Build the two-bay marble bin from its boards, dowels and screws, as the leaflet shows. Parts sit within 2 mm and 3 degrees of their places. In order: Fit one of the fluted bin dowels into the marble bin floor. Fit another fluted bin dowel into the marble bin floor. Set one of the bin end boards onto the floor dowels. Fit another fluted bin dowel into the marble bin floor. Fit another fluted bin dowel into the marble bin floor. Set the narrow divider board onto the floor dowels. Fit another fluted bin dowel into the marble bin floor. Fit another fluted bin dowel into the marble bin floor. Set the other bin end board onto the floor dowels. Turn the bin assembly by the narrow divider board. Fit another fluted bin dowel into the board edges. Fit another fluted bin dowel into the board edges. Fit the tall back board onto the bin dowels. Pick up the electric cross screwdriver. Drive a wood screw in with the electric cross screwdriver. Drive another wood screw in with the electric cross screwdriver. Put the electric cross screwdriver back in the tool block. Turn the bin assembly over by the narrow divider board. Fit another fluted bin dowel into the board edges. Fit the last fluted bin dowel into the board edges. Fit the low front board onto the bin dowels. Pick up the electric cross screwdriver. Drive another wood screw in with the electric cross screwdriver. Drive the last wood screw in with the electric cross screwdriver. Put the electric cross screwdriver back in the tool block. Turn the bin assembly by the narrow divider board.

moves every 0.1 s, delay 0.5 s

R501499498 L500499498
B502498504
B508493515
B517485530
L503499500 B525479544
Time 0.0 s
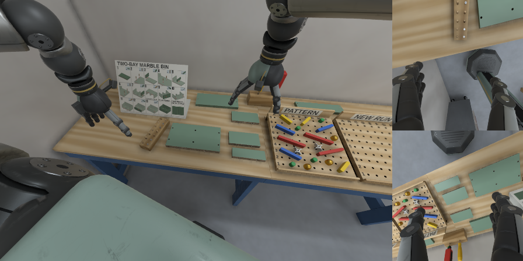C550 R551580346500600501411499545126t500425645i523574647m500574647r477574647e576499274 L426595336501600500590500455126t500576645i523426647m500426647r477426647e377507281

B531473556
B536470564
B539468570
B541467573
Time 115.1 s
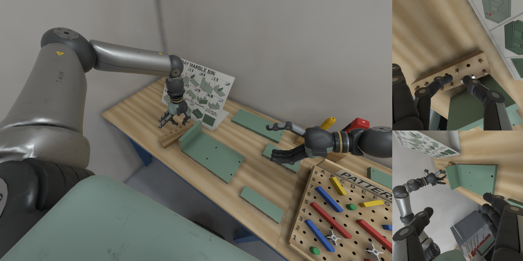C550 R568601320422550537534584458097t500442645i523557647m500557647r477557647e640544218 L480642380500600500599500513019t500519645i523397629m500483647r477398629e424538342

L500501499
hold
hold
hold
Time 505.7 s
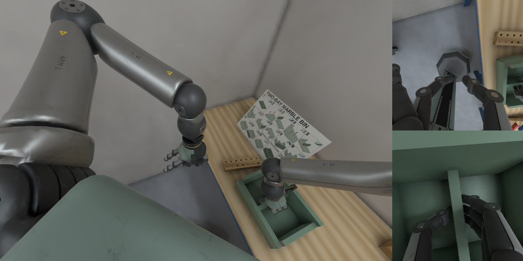C550 R589680291539592502529490405011t500484644i523513647m500513647r477514647e612567270 L498629314500600500600500506017t500518645i523397629m500484647r477398629e438525342

R499500499t500518492i500489496m500489496r500489496
R499500499501501500500t500501500i500499500m500499500r500499500
Rt500499500i500501500m500501500r500501500
R499500499500499500500
Rt500500499i500501499m500501499r500501499
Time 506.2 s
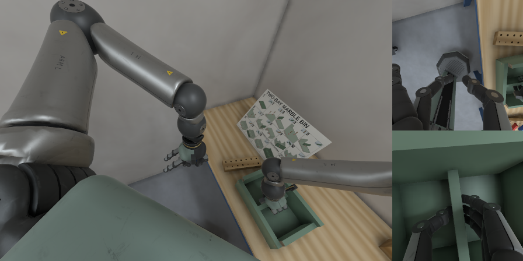C550 R589679291539592502529490405011t500484644i523513647m500513647r477514647e612567270 L498629314500600500600500506017t500518645i523397629m500484647r477398629e438525342

R499498499i500501500r500501500
R495487498t500496500i500505500m500505500r500505500e495484508
R492474498t500490500i500511499m500511499r500510499e491473512
R494462496t500486500i500512499m500513499r500511499e493458511
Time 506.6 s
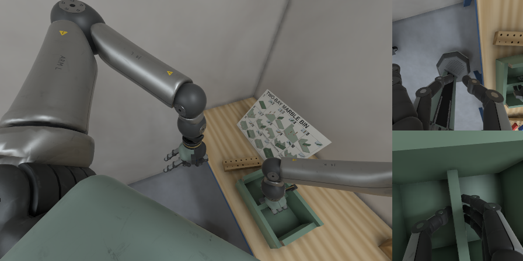C550 R589679291539592502529490405016t500482645i523515647m500515648r477516648e612567270 L498629314500600500600500506017t500518645i523397629m500484647r477398629e438525342

R500455492t500486500i500512499m500512499r500512499e496450506
R513454489t500487500i500511500m500511500r500511500e506448493
R525458486t500487500i500512500m500511500r500512500e519457478
R532460485499501500500t500487500i500512500m500512500r500512500
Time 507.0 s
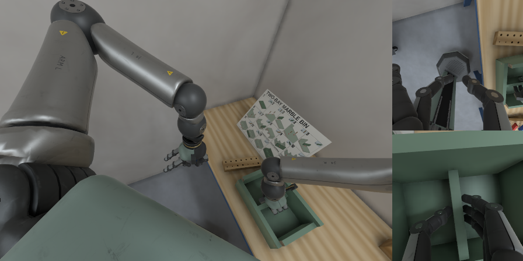C550 R587674291539592503529490405023t500479644i523519647m500519647r477519647e610561273 L498629314500600500600500506017t500518645i523397629m500484647r477398629e438525342

R532461485t500489500i500510500m500510500r500510500
R530464486t500494500
R526468488t500498500
R518476491
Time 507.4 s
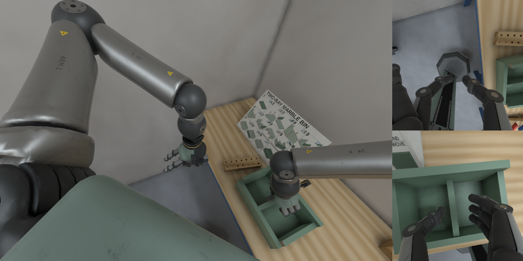C550 R590658287539592503529490405048t500466644i523531646m500531646r477531646e612544273 L498629314500600500600500506017t500518645i523397629m500484647r477398629e439525342

R511484494
R505493497
hold
R500499500
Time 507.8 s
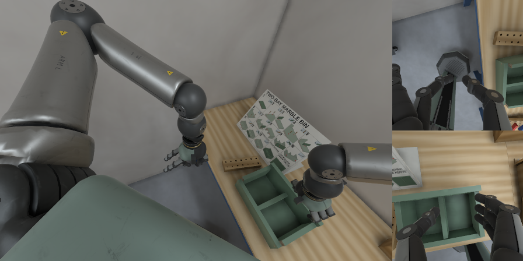C550 R604640281539592502529490405069t500455644i523542646m500542647r477542647e624528253 L498629314500600500600500506017t500518645i523397629m500484647r477398629e438525342

hold
hold
hold
hold
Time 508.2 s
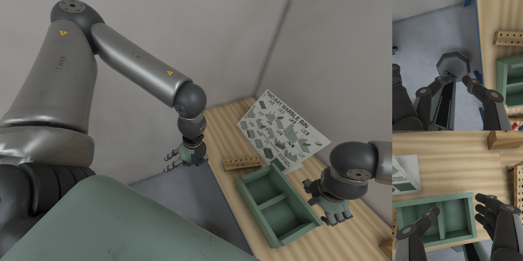C550 R607637280539592502529490405070t500455644i523542646m500543646r477542647e627526248 L498629314500600500600500506017t500518645i523397629m500484647r477398629e438525342

hold
hold
hold
hold
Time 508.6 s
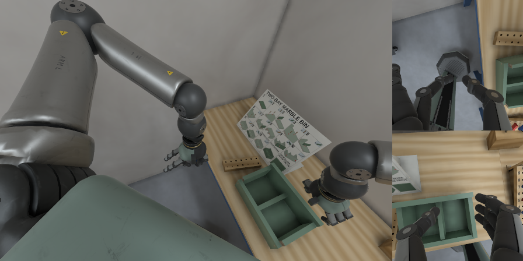C550 R607636280539592502529490405070t500455644i523542646m500543646r477542647e627526248 L498629314500600500600500506017t500518645i523397629m500484647r477398629e438525342

hold
hold
hold
hold
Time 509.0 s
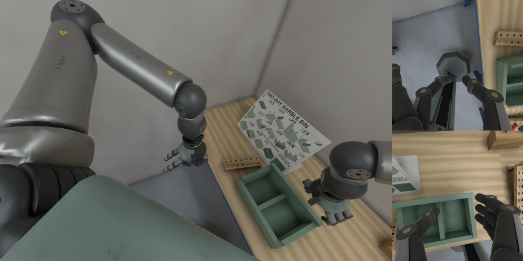C550 R607636280539592502529490405070t500455644i523542646m500543646r477542647e627526248 L498629314500600500600500506017t500518645i523397629m500484647r477398629e438525342

done
